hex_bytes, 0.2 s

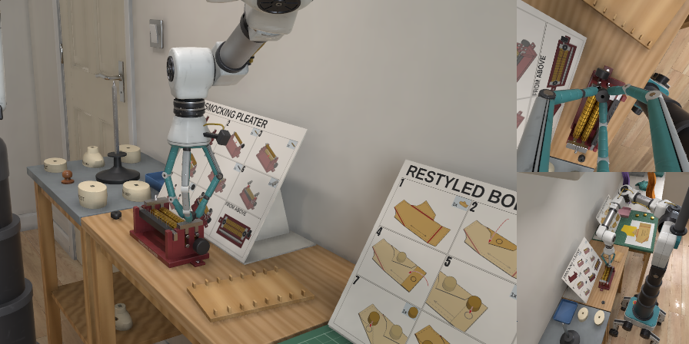R -126 403 1073, 0 100 0, -88 0 -47, 19, tips 0 -16 198, 13 8 198, -14 8 198. Camera 500, 1 28 96, 100 -3 0

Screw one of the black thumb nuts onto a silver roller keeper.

7FD8038007FF7FDD37E1B800800800800800800800800800
